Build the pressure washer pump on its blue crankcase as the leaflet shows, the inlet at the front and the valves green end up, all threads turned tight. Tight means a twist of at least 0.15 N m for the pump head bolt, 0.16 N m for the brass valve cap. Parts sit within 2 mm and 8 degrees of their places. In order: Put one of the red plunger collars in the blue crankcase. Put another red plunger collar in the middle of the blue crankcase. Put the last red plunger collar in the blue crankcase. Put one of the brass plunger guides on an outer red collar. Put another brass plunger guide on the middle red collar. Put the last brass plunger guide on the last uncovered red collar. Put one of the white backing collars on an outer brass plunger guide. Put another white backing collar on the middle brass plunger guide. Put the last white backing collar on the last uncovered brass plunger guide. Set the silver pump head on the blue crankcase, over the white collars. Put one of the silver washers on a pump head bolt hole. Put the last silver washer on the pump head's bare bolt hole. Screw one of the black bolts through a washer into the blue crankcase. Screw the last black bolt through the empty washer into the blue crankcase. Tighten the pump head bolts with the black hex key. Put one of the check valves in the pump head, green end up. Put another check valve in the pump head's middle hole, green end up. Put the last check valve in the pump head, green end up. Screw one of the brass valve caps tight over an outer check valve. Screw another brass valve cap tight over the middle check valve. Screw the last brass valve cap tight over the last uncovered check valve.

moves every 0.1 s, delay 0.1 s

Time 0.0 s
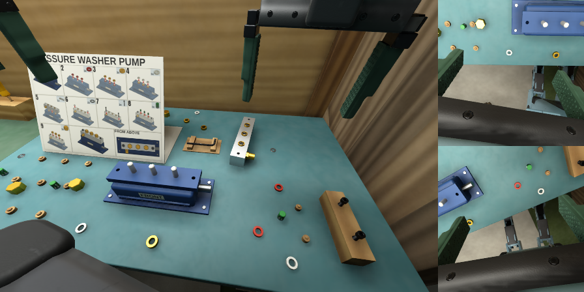C543 R527522297500600500594500466110e587492255 L430516310500600500594500466110e382479252

hold
R500498500e500502502 L500498500
R500492500e500504506 L500492499e497497503
R500485499e499501508 L500485499e495493504
R500479499501500500500e497496507 L500480500501500500500e496487503
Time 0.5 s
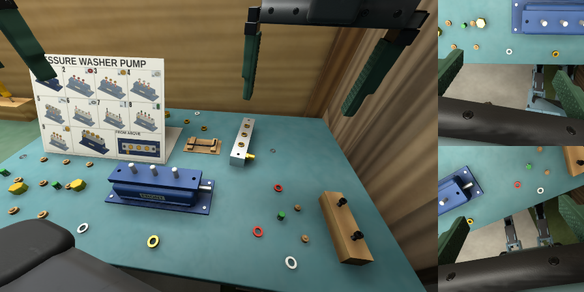C543 R527522297500600500594500466110e586494256 L430515310500600500594500466110e382479253

R499475500e495492506 L500475499e499482502
R500474500e493488504 L500473499e500480501
R500477499e495487502 L500478500e500481500
R500481500e497486500 L499482500e499482500
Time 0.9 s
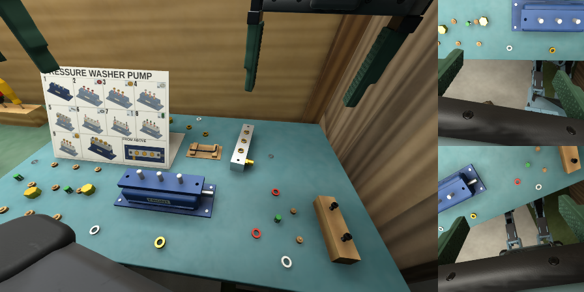C543 R528519300500600501594501466110e585500261 L431513312500600501594500466110e382482256

R500482500e497483499 L499481500e499481499
R500480499e498480497 L500480500e499480499
R500479499e498479497 L500480499e499479499
R500479500e497479496 L500479499e499478498
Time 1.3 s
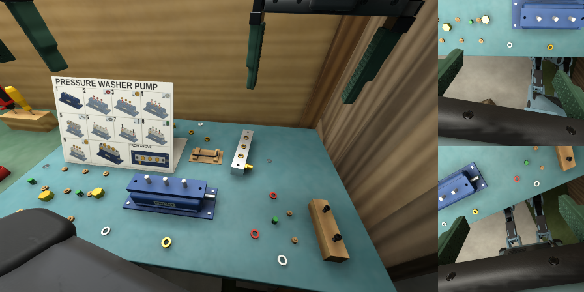C543 R529520302500600501594500466110e585502264 L432514315500600501594500466110e383483259

R500480500e497479496 L500480500501500499500e499478498
R500480500e497479496 L500480501e499478499
R500480501e496480495 L500481501500500500500e500477500
R500485501e497482495 L501485501499500500500e500477501
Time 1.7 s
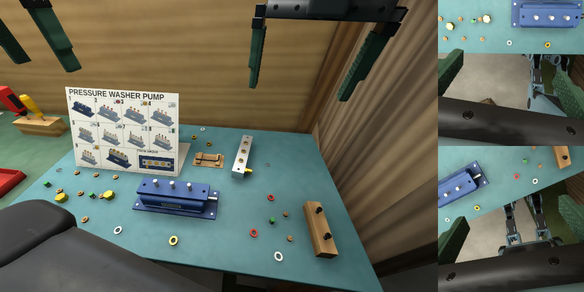C543 R530521306500600501594500466110e585502266 L433515319501600502594500466110e384482262

R501494502e499488496 L501492502e500482502
R501501502499500500500 L501499502499500501500e500493504
L500502502e500500503
R500500501 L500500501
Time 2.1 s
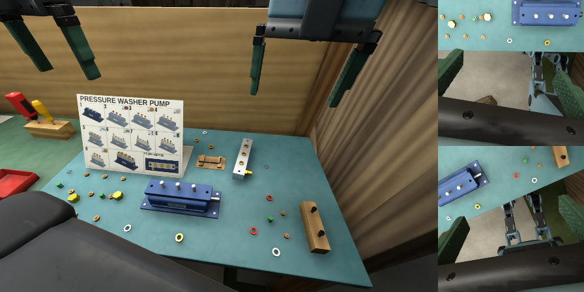C543 R532527312500600499594500466110e587506269 L435520325500600500594500466110e386484268

hold
hold
hold
B499504504
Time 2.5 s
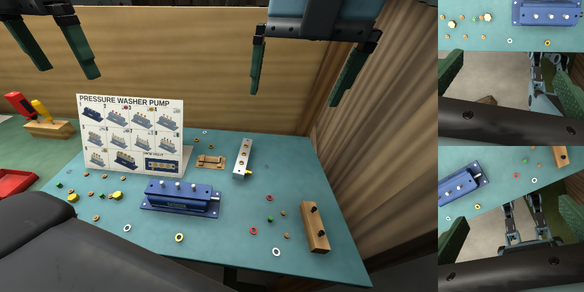C543 R532527312500600500594500466110e586506269 L435520325500600500594500466110e386484268

B497511510
B496518516
B494523521
R497499500 B493528526
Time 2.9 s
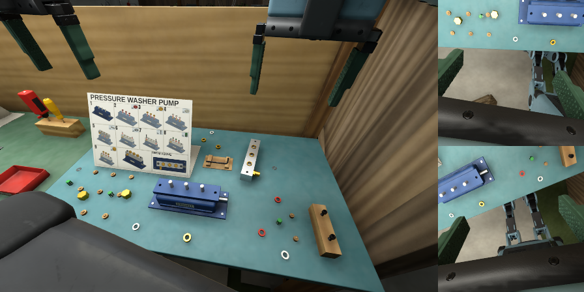C543 R532527312500600500594500466110e588506268 L435520324500600500594500466110e388484269

B492531529
B491533530
B491533530
B492531529
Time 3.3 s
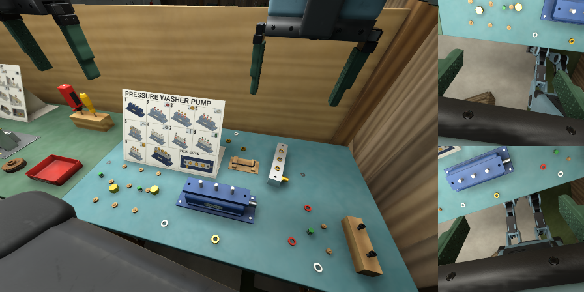C543 R532527312500600500594500466110e589506268 L435520324500600500594500466110e389484269

B492528526
B493523522
B495518517
B498512511
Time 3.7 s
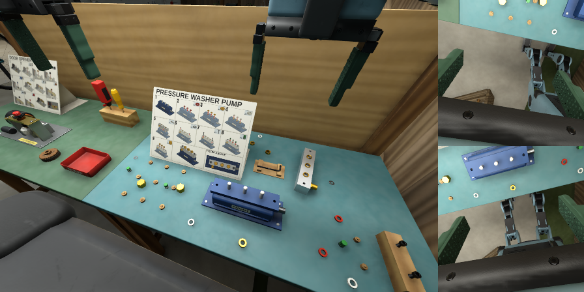C543 R532526312500600500594500466110e588506268 L435520325500600500594500466110e388484269

B499505505
hold
hold
hold
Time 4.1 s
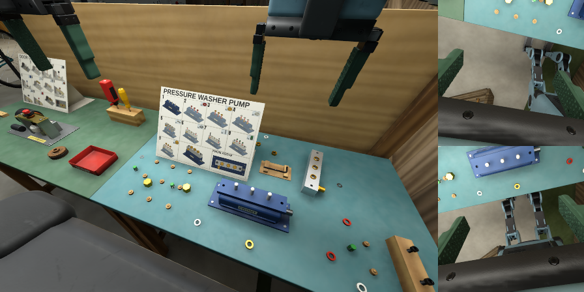C543 R532527312500600500594500466110e586506269 L435520324500600500594500466110e386484268

hold
hold
hold
hold
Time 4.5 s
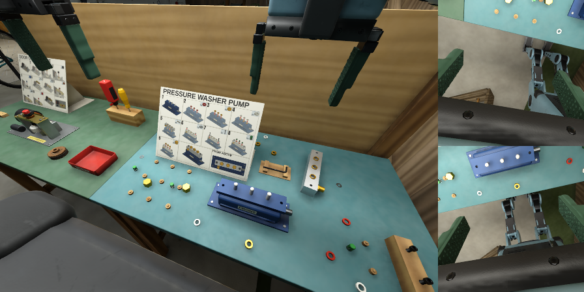C543 R532526312500600500594500466110e587506269 L435520324500600500594500466110e386484268

R505506497e509500496 L505506498500499500500
R510515494500500500460e519499491 L510514496500497500500
R518527489500500500460e530497484 L518525493499492500500
R526538485500500500460e539499478 L526535490499487500500
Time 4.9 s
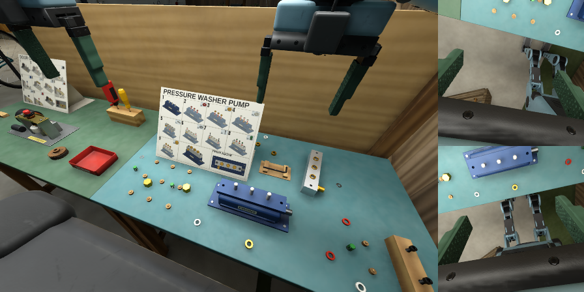C543 R535531310500600500594500466096e591505267 L438524323500600500595500469110e386483268

R532543482500500500460e542510479 L532542487500484500500e505500510
R534547480500500500462e542521481 L534546486500482500500e506502516
R533550480e540527480 L532544487500482499500e509504520
R533549481e537528478 L528538489500484499500e512500517
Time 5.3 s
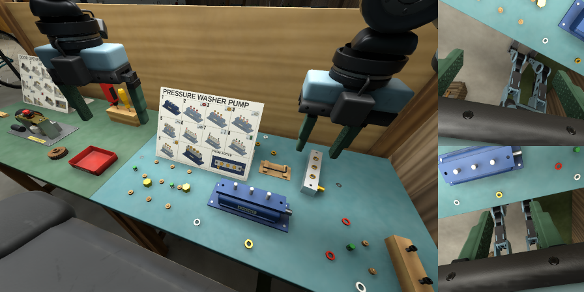C543 R547549303500600500594500466045e608510259 L450541319499600500600501491110e389483273

R533548480e534528476 L520527492500489500500e509501515
R533548480e532528474 L512516495500494500500e503506513
R533549480e529528472 L506508498501497499500e499506507
R532549480e527531470
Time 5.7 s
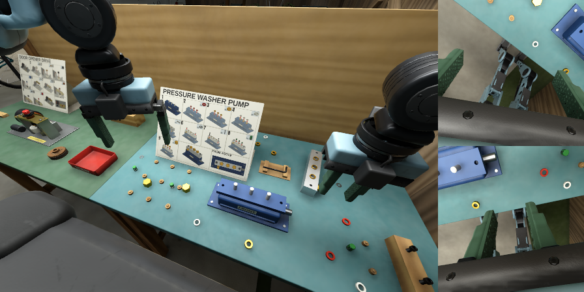C543 R562570294500600500594500466036e624522248 L459553315499600500600501509110e393484280

R531548481e524533469
R530551483e520530470
R525556486e515528474
R518557490500500500500e509526481
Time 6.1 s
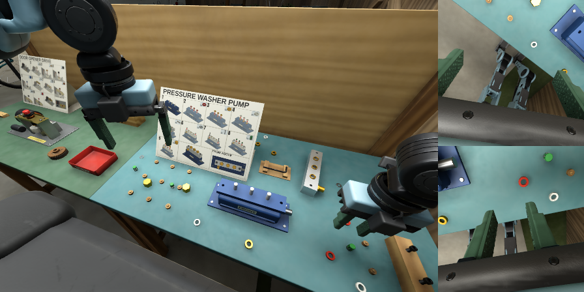C543 R577596284500600500594500466036e634536235 L460554315500600500600500510110e393485280

R511555494e504523490 L499499500
R507552496
R503538498
R501523500
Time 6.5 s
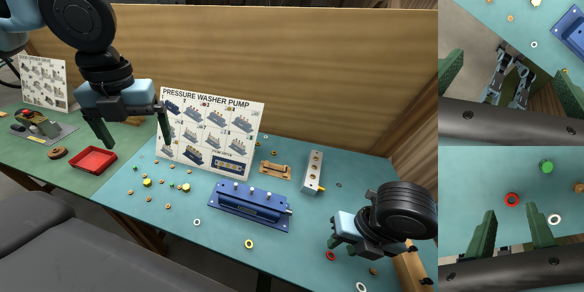C543 R582620281500600499594500467036e636547229 L460554315500600500600500509110e393485280

R500511500
hold
hold
hold
R499506499
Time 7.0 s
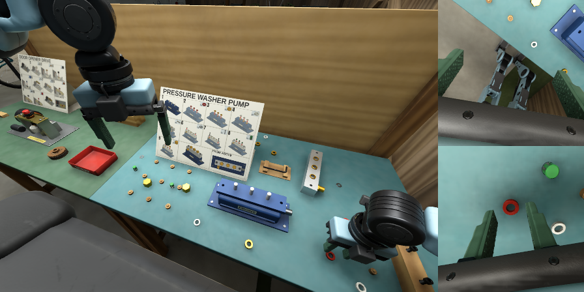C543 R582624281500600500594500467036e636550230 L460554315500600500600500509110e393485280

R498513497
R499514497
R500511499
R500508500
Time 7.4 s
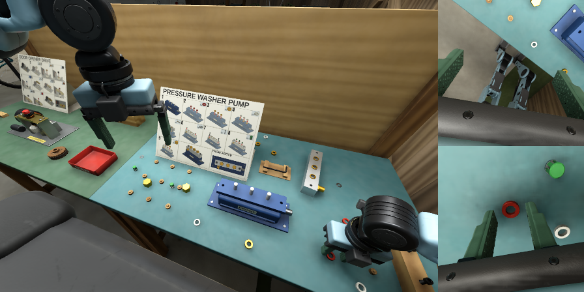C543 R581628280500600500594500467036e636552230 L460554315500600500600500509110e393485280

R500505500
hold
hold
R500500500500500500473
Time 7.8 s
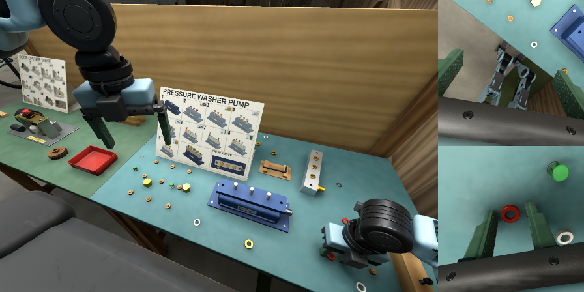C543 R582631280500600500594500467036e635553230 L460554315500600500600500509110e393485280

hold
hold
hold
hold
